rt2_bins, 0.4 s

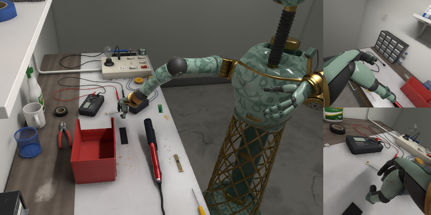R 305 -550 42, 28 -20 -94, -57 -82 0, 18, tips 14 18 90, 14 61 91, 5 37 62. L 382 61 415, 23 -87 -43, -94 -32 16, 81, tips 13 10 103, 18 -89 104, 3 -89 105. Camera 1100 151 839, -70 -42 -58, -54 84 5

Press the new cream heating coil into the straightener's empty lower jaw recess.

0 113 100 122 131 131 130 201 128 128 128 128 128 128 128 128 128 129 128 128 128 128 128 0 128 128 128 128 128 128 128 128 128
